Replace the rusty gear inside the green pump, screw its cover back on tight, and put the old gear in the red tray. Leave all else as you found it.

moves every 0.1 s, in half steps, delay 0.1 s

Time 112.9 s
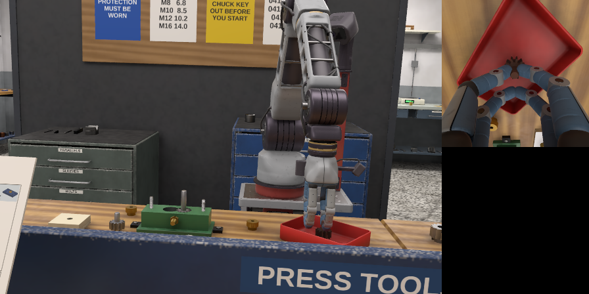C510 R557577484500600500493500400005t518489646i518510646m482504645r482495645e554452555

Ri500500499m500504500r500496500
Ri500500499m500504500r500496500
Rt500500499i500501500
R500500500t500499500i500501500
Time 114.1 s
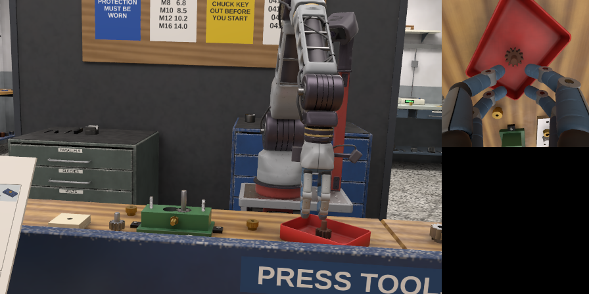C510 R554570484500600500486500401027t518478646i518521646m482521646r482478646e552449560

R391470507500574500500
R385478506500578500500m500499500
R383484508500580500500
R385488508500580500500
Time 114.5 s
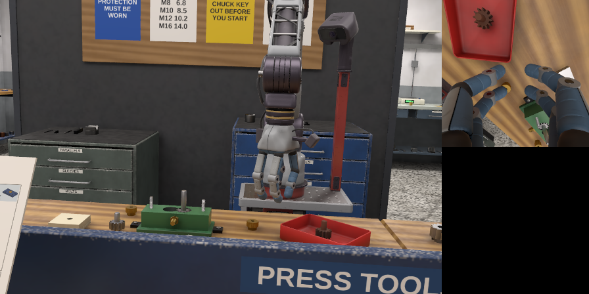C510 R531561486500600500436500423027t518479647i518521646m482522647r482479646e544447564

R385492508502580500500
R383496508502580502500
R383500508500580502500
R385502508500580502500
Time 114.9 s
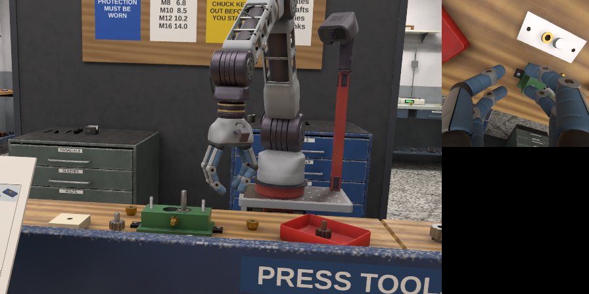C510 R508559487501600500406501467027t518479647i518521646m482521647r482479646e535449564

R385506508500580500500
R385508508500580500500
R385512508500580502500
R385518506500580502500
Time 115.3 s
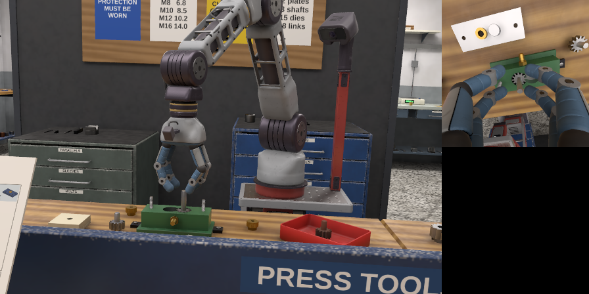C510 R480560489501600500406501534027t518479647i518521646m482521647r482479646e523454561

R393524507500574502500
R405532506500566502500
R431534504500548500500
R460534503500528500500
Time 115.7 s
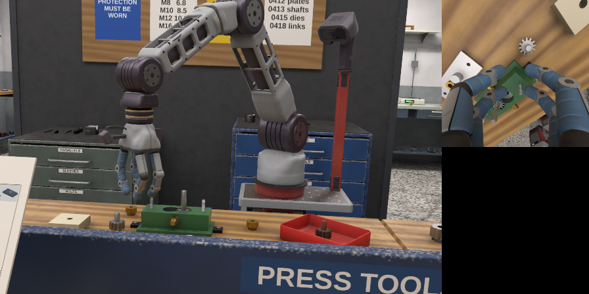C510 R457565490500600500438500578027t518479647i518521646m482521647r482479646e510461557

R484524501500512502500
hold
hold
R500500500
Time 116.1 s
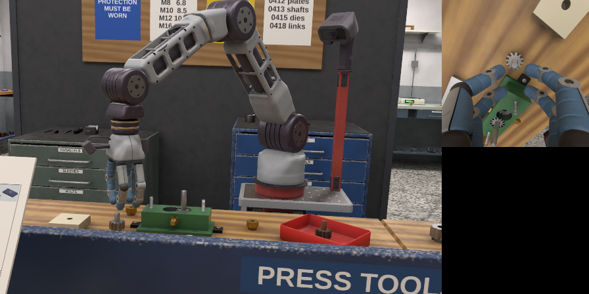C510 R451570491500600500449500586027t518479647i518521646m482521647r482479646e506465555

R500500500500500500500
R500506500500508500500
R502516498500518500500
R502526496500516500500
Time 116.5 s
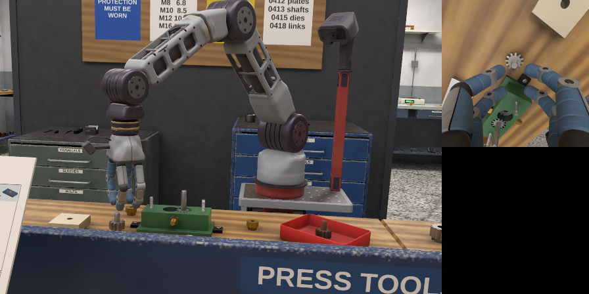C510 R451571491500600500453500588027t518479647i518521646m482521647r482479646e506465555

R500528498500508500500
R500526500
R500520500
R500512500
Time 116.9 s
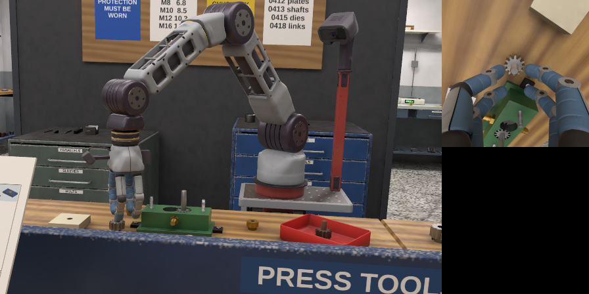C510 R452576490500600500458500591027t518479647i518521646m482521647r482479646e505467553

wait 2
Rt500501500i500501500r500499500
Rt500504500i500497500m500496500r500503500
Rt500506500i500496500m500495500r500504500
Rt500506500m500495500
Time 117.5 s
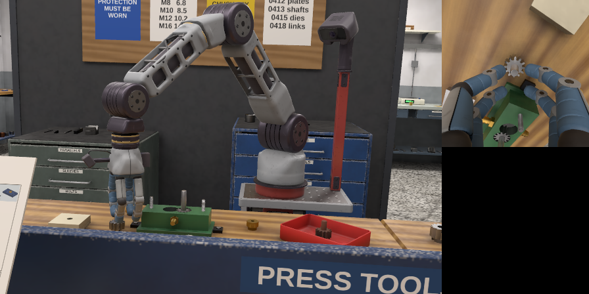C510 R452577490500600500458500591025t518480647i518521646m482520647r482479646e505467553

Rt500506500i500496500m500495500r500504500
Rt500505500i500496500m500495500r500504500
Rt500506500i500496500m500495500r500504500
Rt500506500i500496500m500495500r500504500
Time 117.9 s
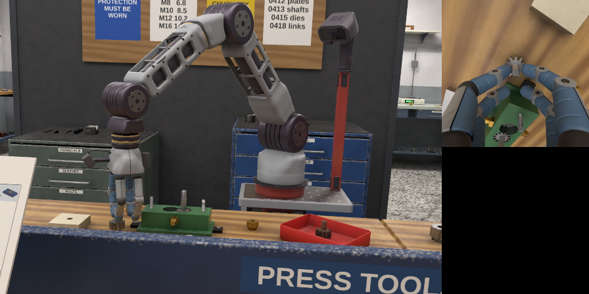C510 R452577490500600500458500591012t518488647i518516646m482514647r482484646e505467553

Rt500500499i500501500m500495500r500504500
Rm500495500r500504500
Rm500495500r500504500
Rm500496500r500504500
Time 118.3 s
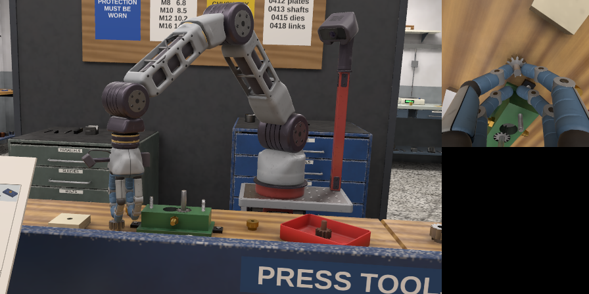C510 R452577490500600500458500591011t518489647i518516647m482508647r482489646e505467553

Rr500504500
Rt500499500r500505500
Rt500503499i500495498m500494497r500505498
Rt500510496i500485494m500484492r500514493
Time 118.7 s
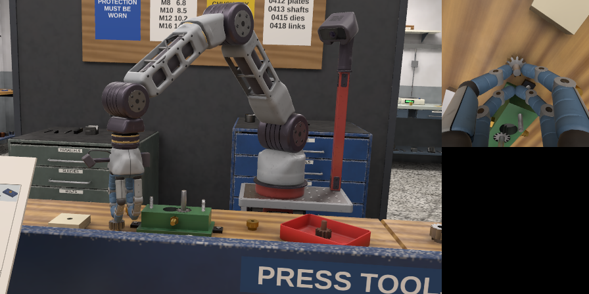C510 R452577490500600500458500591012t518488646i518516646m482506647r482492647e505467553

Rt500516493i500478490m500476486r500522487
R502490500t500516492i500478489m500475485r500523486
R504472500i500478490r500523487
R514450505500494500500
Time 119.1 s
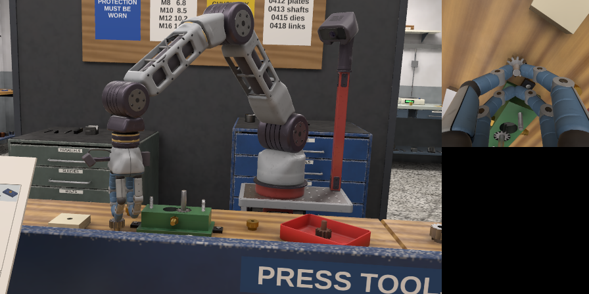C510 R452576490500600500458500591006t518491646i518513645m482504646r482494646e505467553

R529432510500486500500
R549432518500478500500
R566442526500472500500
R578460531500466500500
